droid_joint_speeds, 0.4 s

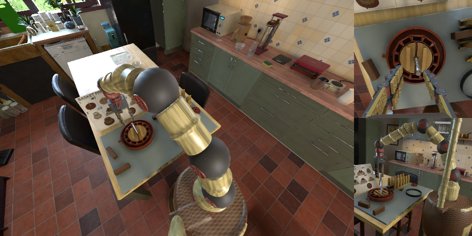R joints -30 25 18 79 2 62 20, 574 329 239, -8 -1 -100, 17 -99 0, 46. Torso joints 356. Base. Camera 47 171 911, 53 -19 -82, -33 -94 0

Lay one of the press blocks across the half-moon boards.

[-0.35, 0.00, 0.08, 0.06, -0.02, -0.22, 0.03, 0.65, 0.000, 0.000, 0.000, 0.000]
